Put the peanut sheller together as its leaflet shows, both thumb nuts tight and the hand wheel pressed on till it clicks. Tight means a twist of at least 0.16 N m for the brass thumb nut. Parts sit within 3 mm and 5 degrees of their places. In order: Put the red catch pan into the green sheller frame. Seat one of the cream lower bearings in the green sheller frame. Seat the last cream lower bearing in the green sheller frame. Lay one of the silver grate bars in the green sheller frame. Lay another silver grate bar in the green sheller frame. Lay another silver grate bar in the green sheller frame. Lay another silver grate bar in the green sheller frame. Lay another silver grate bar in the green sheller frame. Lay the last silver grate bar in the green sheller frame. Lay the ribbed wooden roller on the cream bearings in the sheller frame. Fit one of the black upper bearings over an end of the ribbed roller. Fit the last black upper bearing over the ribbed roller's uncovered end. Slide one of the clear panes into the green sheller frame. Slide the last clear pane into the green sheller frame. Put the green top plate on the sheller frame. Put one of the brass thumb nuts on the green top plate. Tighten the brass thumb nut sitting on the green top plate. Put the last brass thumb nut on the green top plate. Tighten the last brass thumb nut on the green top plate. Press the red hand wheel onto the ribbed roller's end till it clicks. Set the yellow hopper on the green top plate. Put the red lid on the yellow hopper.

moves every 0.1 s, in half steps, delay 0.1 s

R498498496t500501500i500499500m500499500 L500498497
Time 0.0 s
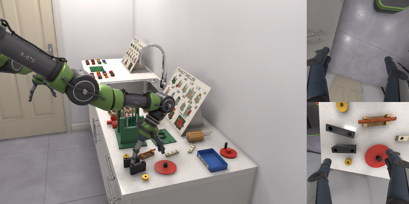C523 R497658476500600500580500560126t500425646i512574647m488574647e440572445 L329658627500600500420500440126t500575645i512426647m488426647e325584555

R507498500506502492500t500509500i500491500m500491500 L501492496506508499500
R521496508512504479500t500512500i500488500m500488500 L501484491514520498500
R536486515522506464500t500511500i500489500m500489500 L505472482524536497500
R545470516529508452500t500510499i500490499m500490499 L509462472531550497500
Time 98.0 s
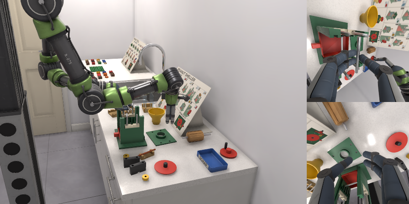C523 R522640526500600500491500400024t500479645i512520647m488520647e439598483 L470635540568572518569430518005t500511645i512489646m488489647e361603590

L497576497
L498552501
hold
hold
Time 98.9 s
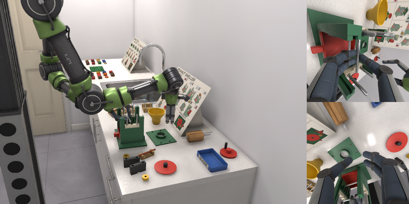C523 R522640526500600500491500400024t500479645i512520647m488520647e439598483 L470646540568571519569429515005t500511645i512489646m488489647e362603589

L496522501515504505500
L496518499
L498516499
L499514498
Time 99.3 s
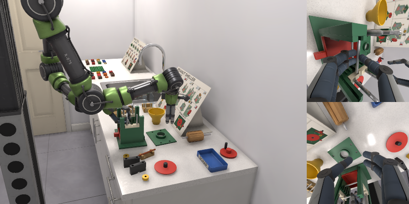C523 R522640526500600500491500400024t500479645i512520647m488520647e439598483 L469650540567571523571430508005t500511645i512489646m488489647e363603588

L499514496
L499516496494500498500
L499518498490500497500
L498518501485500495500
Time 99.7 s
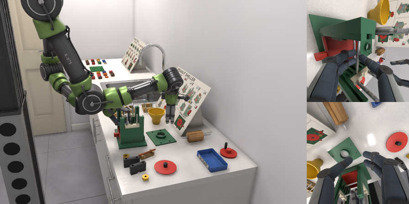C523 R522640526500600500491500400024t500479645i512520647m488520647e439598483 L470652540567571523571430508005t500511645i512489646m488489647e364603587

L495520503485500495500
L495522503489500497500
L498524501
L498522499
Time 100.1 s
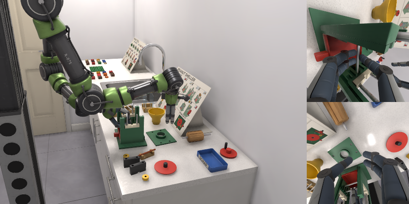C523 R522640526500600500491500400024t500479645i512520647m488520647e439598483 L469656540569571517569429514005t500511645i512489646m488490647e363603588

L498522499
hold
L498508499
hold
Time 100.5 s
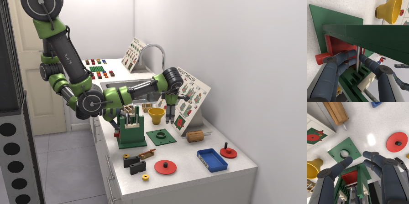C523 R522640526500600500491500400024t500479645i512520647m488520647e439598483 L469659540569571516569429515005t500511645i512489646m488490647e363603587

hold
hold
Lt500498499i500502499m500502499
Lt500499500i500500501m500501500
Lt500502500i500498500m500499500
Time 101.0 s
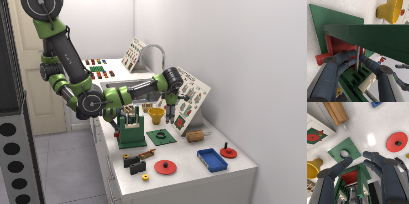C523 R522640526500600500491500400024t500479645i512520647m488520647e439598483 L470660540569571516569429515005t500511645i512488647m488489647e363603587

Lt500503500i500497500m500497500
Lt500504500i500496500m500496500
L498496499i500497500
L498480501t500503500i500499500
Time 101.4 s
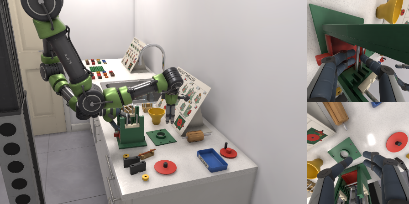C523 R522640526500600500491500400024t500479645i512520647m488520647e439598483 L470659540569571516569429515013t500515645i512485647m488486647e363603587

L498458501
L498434501
L498414501
L496390505499498502500
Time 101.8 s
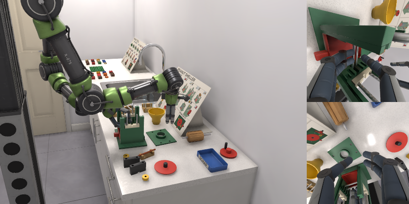C523 R522640526500600500491500400024t500479645i512520647m488520647e439598483 L469652540569571516569429515015t500517645i512484647m488485647e362603589

L496372513496496505500
L491364537495492509500
L485370562492490512500
L475398597491488516500
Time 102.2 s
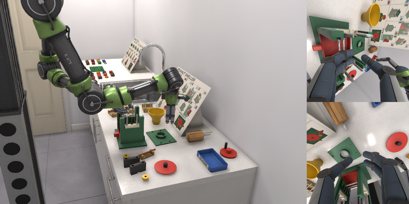C523 R522640526500600500491500400024t500479645i512520647m488520647e439598483 L469630545565574517572433519015t500517645i512484647m488485647e358602592

L469432622490486518500
L465474642492484519500
L464506648492484519500
L462534645492484519500
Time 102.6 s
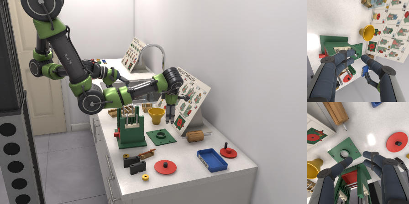C523 R522640526500600500491500400024t500479645i512520647m488520647e439598483 L464623566555582517577443528015t500517645i512484647m488485647e344598593

L463550641493484517500
L465566636493484517500
L466576632495486515500
L470586627495486515500
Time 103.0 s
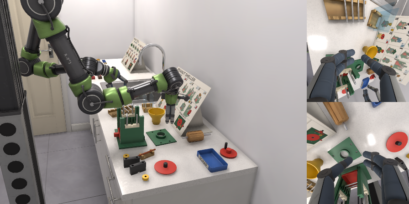C523 R522640526500600500491500400024t500479645i512520647m488520647e439598483 L458633589544588517580453537015t500517645i512484647m488485647e333595581

L469594622495484515500
L472600613495484515500
L476604601495484515500
L481598578498486514500
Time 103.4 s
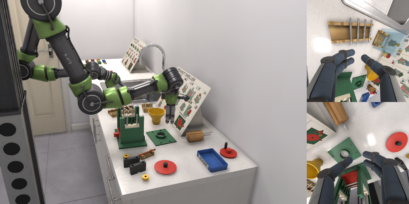C523 R522640526500600500491500400024t500479645i512520647m488520647e439598483 L454647606536592517580460544015t500517645i512484647m488485647e335596570

L486586554498488512500
L491556529
L494528513
hold
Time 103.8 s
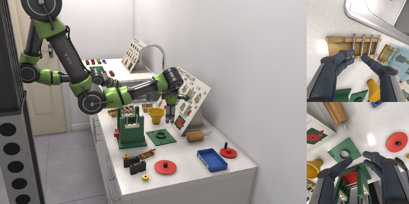C523 R522640526500600500491500400024t500479645i512520647m488520647e439598483 L452661615529594518580466550015t500517645i512484647m488485647e342598566

hold
hold
hold
L501522498
L501544498
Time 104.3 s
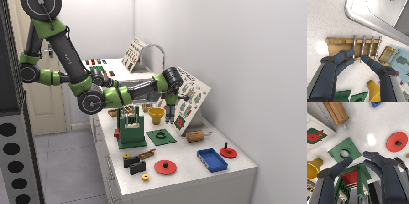C523 R522640526500600500491500400024t500479645i512520647m488520647e439598483 L452661615529594518580466550015t500517645i512484647m488485647e342598566

L499556498
L498552499
L498534499
L498518499
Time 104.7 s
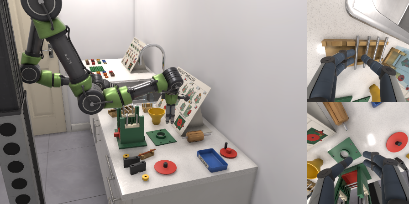C523 R522640526500600500491500400024t500479645i512520647m488520647e439598483 L452669615529594518580466550015t500517645i512484647m488485647e344599567

L498504499500498500500
hold
hold
L498500499
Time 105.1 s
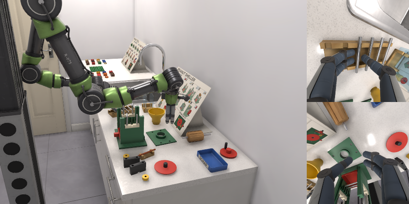C523 R522640526500600500491500400024t500479645i512520647m488520647e439598483 L452671615529594518579466550015t500517645i512484647m488485647e344599567

hold
hold
Lt500495500i500505500m500506500
L498500501500502500500
Lt500495500i500505500m500506500
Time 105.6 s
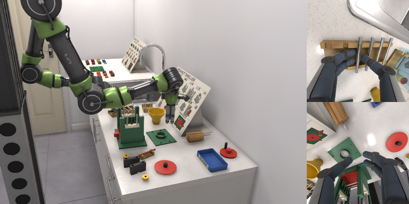C523 R522640526500600500491500400024t500479645i512520647m488520647e439598483 L452671615528594518580466550008t500513645i512488647m488488647e344599567

L498498499500500500500t500495500i500506500m500506500
Lt500501500i500505500m500501500
Lt500498499i500502499m500503499
Lt500494497i500503498m500505497
